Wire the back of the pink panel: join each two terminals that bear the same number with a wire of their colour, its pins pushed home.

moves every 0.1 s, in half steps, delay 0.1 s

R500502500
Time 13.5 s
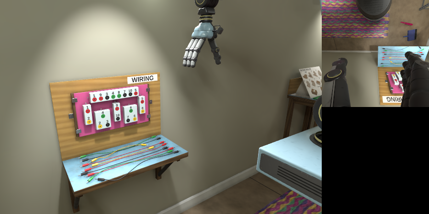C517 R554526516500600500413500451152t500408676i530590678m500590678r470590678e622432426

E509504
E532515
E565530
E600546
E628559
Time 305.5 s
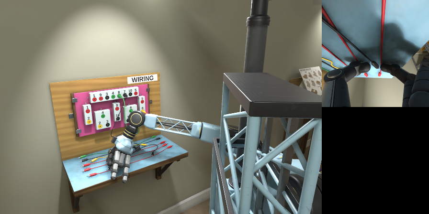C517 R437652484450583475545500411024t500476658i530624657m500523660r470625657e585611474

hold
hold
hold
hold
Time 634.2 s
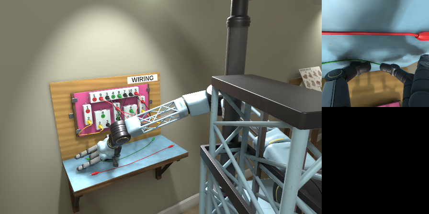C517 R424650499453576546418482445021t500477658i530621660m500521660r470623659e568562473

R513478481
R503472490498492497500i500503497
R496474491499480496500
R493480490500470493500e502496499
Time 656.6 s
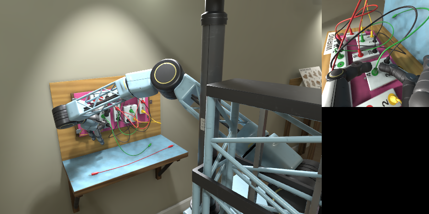C517 R429598517539533586467592479015t500480658i530624657m500518660r470625657e511535440

Rm500495500
Rt500504500m500495500
R502500504t500504500m500495500
R501502508m500495500
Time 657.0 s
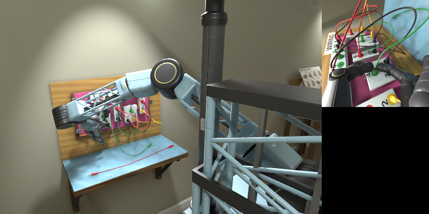C517 R429598517539533586467592479005t500484658i530624657m500513660r470625657e511535440

R499502510t500504500m500495500
R497502512t500502499i500500501m500496498
R497502516t500508495i500497503m500486491r500497503
R498504518t500514491i500493506m500477485r500493506
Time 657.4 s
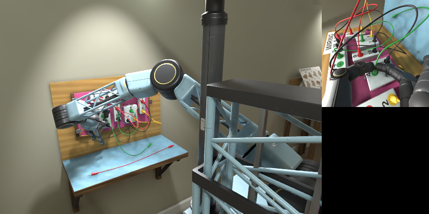C517 R429598518539534586467592479001t500486658i530625656m500510661r470625657e511536440

R498502518t500515490i500493506m500475483r500492506
R497502516t500514491i500492506r500492506
Ri500492506r500492506
R497502514i500492506m500476485r500492505
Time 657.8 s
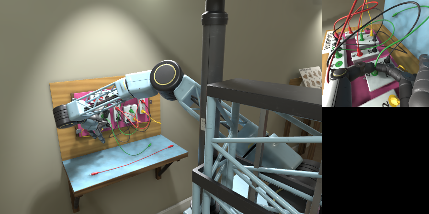C517 R428599519538534586467592479000t500488656i530617663m500509659r470617663e511537441

Ri500492505r500492505
Ri500492505r500492505
Ri500492505r500492505
Ri500492505r500492505
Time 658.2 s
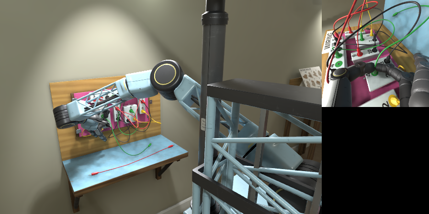C517 R428599519538534586467592479000t500488656i530607670m500509659r470609669e511536441

Ri500492504r500492505
Ri500495502r500492504
R491502515i500497501
R485504515i500496501
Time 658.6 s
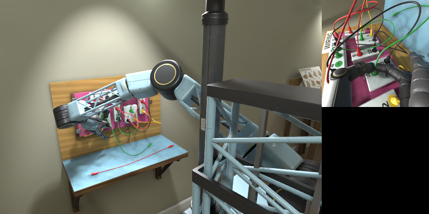C517 R428599519538533586467592479000t500488656i530598675m500509659r470600674e511536441

R487508515r500496502
R489512517
R494510521
R498506522e484524501
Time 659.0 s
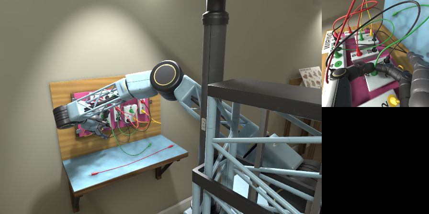C517 R428599519538533586467592479000t500487656i530594676m500508659r470596676e510537441

R502502524
R502496524
R500490522
R496488520
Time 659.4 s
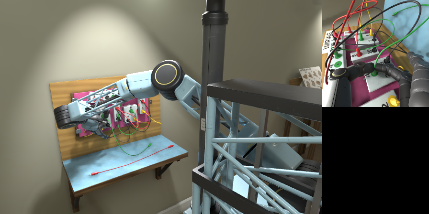C517 R428599520537534587467592479000t500487656i530594676m500508658r470596676e512537441

R491490517
R487492515
R491498513
R497502510
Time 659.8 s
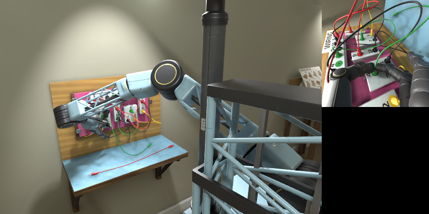C517 R428598519538533586468592478000t500488656i530594676m500509659r470596676e511537441

hold
R497502512
hold
hold
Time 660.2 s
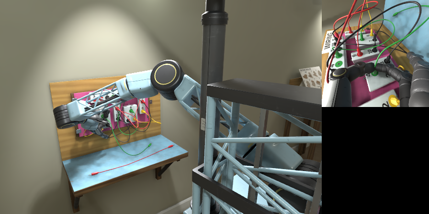C517 R428599519538533586467592479000t500487656i530594676m500509659r470595676e511536441

R499500510t500513493i500502500m500478486r500501499
Rt500505497i500511495m500489493r500511494
R500500504t500495501i500522488m500504499r500523486
R502498498t500489502i500518489m500512501r500521487
R503496486t500489503i500516489m500513502r500518487
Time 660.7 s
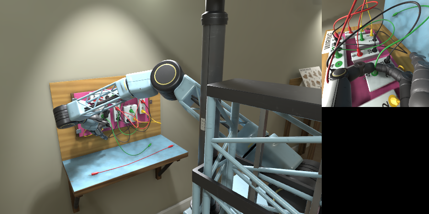C517 R428599519538534586467592479000t500486656i530605671m500510659r470606670e511536441

R506494471t500492502i500512490m500510502r500515487
R509492459t500497500m500503501r500508493
R512492453r500502498e497486486
R516492446m500499500e501484486
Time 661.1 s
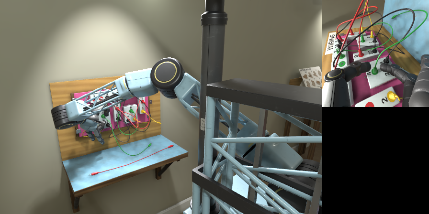C517 R429597514538533586467592479022t500477658i530622659m500522660r470626655e512534439

R522494446r500498502
R522498450i500501500
R520498456
R515502469
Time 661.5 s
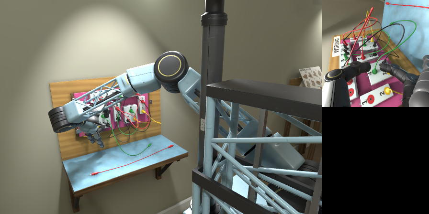C517 R432596503538533586467592479021t500476658i530625657m500521660r470625656e514528437

R510502481
R505502492
hold
hold
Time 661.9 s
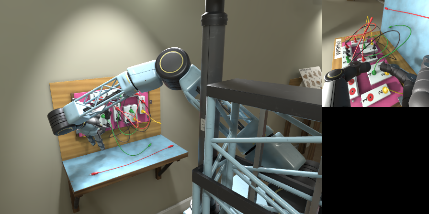C517 R434596499538533586467592479021t500476658i530625657m500521660r470625657e515526436

hold
hold
Re485502487
Re482494477
Re479490470
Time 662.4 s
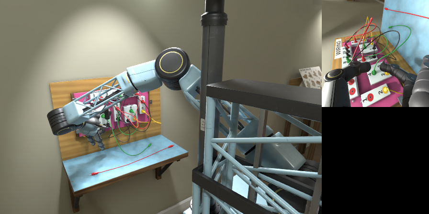C517 R434596499539534586467592479021t500476658i530625657m500521660r470625657e515526436

Re479488466
R506502498498500502500
R507502491496498504500
R513508483493496511500
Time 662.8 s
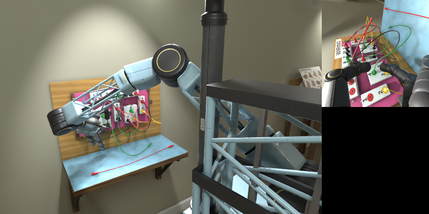C517 R434596498539534586466592479021t500476658i530625657m500521660r470625657e513522431

R516510473491494515500
R521512460488492521500
R526516452484490525500
R532518451480490530500
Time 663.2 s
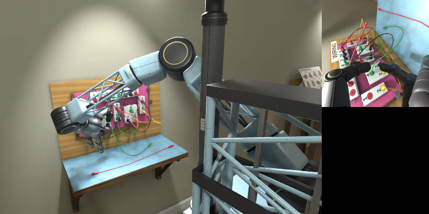C517 R436598493531542585459587473021t500476658i530625657m500521660r470624657e520516431

R536522451479490532500
R538526457477492532500
R541530462477494532500
R544534472477496532500
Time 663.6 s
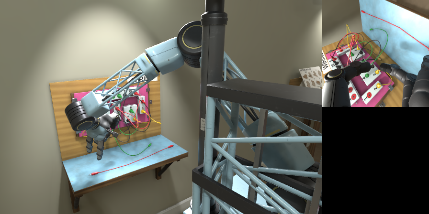C517 R443603483515558580444572459021t500477658i530625657m500521660r470624657e535505431

R548538480475498532500e571474512
R549540488474500530500
R549540492474500530500
R544536492478500526500
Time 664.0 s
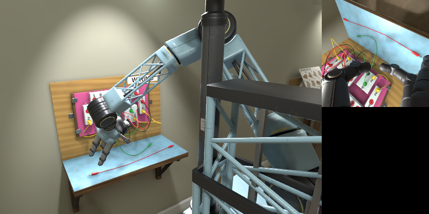C517 R451610478499571570431551448021t500477658i530625657m500521660r470624657e551498432

R538530495482502522500
R526522496485502515500
R518516498489500511500
R510508501
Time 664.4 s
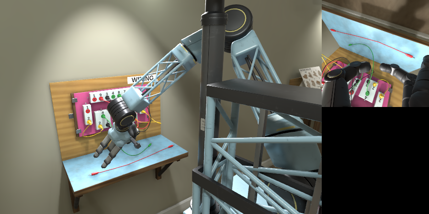C517 R458617476488578561424532443021t500477658i530625657m500521660r470624657e562495433

R506504501
hold
hold
hold
